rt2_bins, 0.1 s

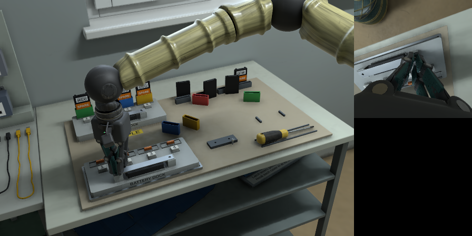R 739 179 77, 0 0 -100, 81 58 0, 8. Base. Camera 71 503 667, 66 -52 -54, -64 -76 -5

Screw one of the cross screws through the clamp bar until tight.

0 126 128 128 128 128 88 254 128 128 128
